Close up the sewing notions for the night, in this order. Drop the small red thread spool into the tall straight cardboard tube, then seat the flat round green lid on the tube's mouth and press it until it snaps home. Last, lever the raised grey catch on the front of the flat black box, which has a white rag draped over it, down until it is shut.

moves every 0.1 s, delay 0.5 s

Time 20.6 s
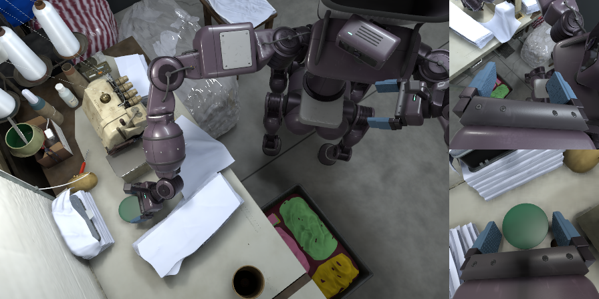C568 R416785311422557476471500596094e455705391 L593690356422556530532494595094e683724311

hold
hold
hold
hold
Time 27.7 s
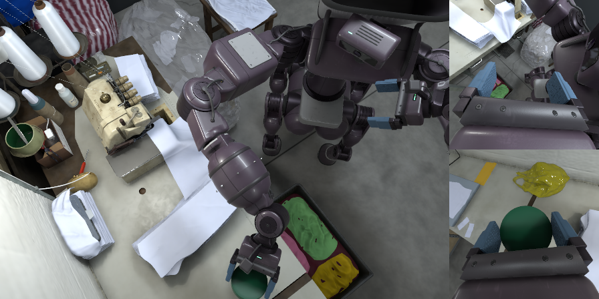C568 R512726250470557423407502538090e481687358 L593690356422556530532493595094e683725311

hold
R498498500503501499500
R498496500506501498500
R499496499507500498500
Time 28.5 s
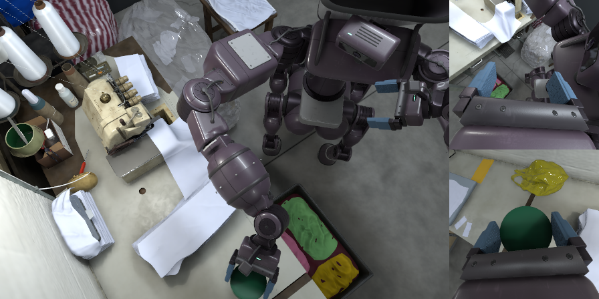C568 R511725249470561426408501539090e481687358 L593690356422556530532494595094e683724311

R499504499504500499500
R500503499502500499500
R500502500
hold
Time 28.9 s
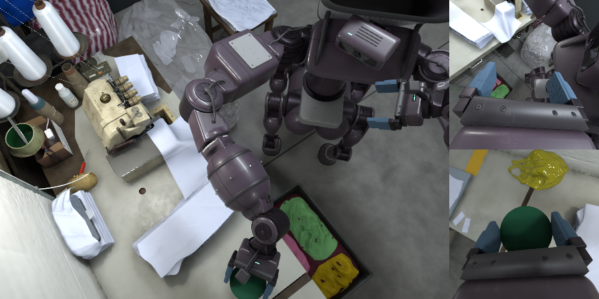C568 R512724249472568432408501538090e483686357 L593690356422556530532494595094e683724311

hold
hold
hold
R499502500
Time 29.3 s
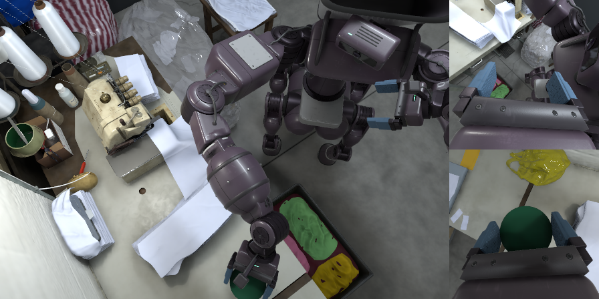C568 R512725249473571435408501538090e484686356 L593690356422556530532494595094e683724311

R499502499
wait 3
R500501501
R501504501
R500506501
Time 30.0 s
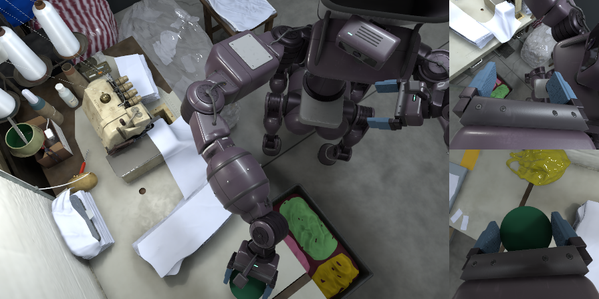C568 R511726248473571435408501539090e484687356 L593690356422556530532493595094e683724311

R500507500
R500506500
R500506500
R499508500e501500499
R499511499
R499512499
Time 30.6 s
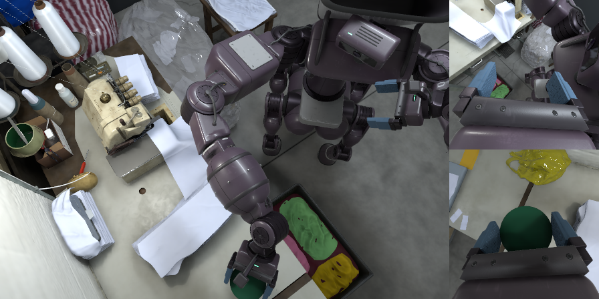C568 R511727249473571435408501538090e483687356 L593690356422556530532493595094e683725311

R499515499
R498517499
R499502499
L499500498
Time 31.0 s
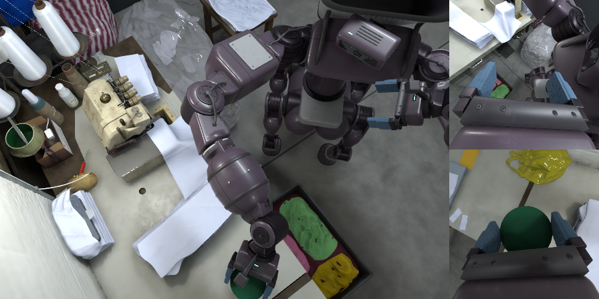C568 R512728249473571435408501538090e484687356 L593690356422556530532493595094e683724312

hold
L500498501
R499502500
hold
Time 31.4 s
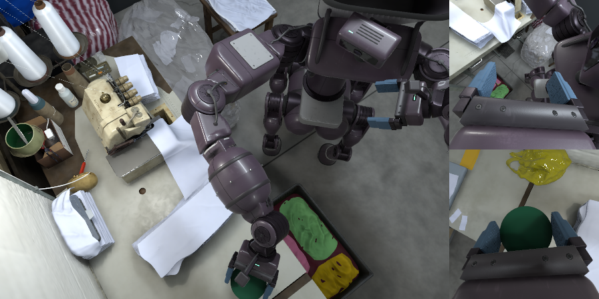C568 R512728249473570434408500538090e484687356 L593691356422556530532493595094e683725312

R499502500500500500510
hold
hold
hold
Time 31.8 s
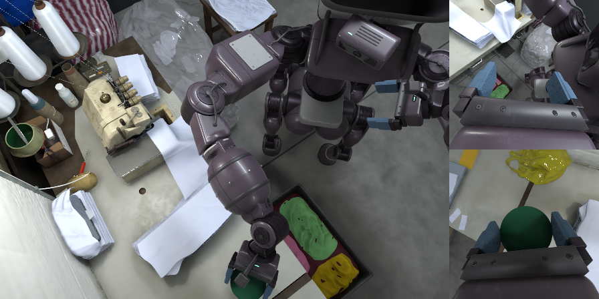C568 R512728249473571435408500538090e484687356 L593691356422556530532494595094e683725311

R501493502
R502479506
R498471511500502500500
R488473514499505500500
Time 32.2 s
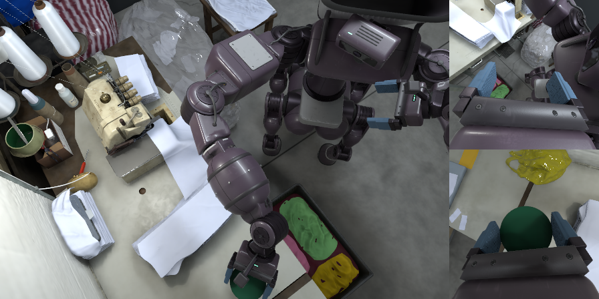C568 R511728249473571435408500538094e483687356 L593691356422556530532494595094e683725311

R475485516498510501500e489491515
R462496518497515502500e485495518
R454503520496518502500e483500518
R451505520495518502500e483501518
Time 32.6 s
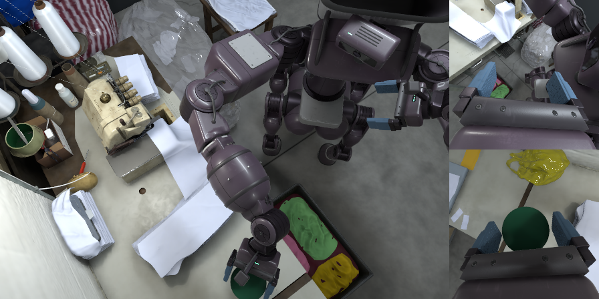C568 R511721251472571435408500539094e482684358 L593690356422556530532494595094e683724311

R451506520495518502500
R452506520496519502500
R452505521496519502477
R453506521495519502500
